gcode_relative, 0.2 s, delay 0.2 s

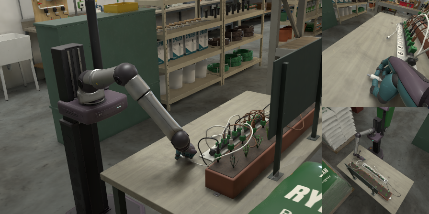R 514 136 5, -43 1 -90, 4 100 0, 1, tips 18 36 106, 19 58 107, 7 45 63, -10 41 56, -22 41 51. Base. Camera 1402 -945 845, -63 68 -38, 75 66 -6

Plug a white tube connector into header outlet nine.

G91 G1 X3.3 Y6.1 Z30.7 A-3.6 B-6.4 C1.2 S0.0
M100 (index) -0.3 -1.2 0.0
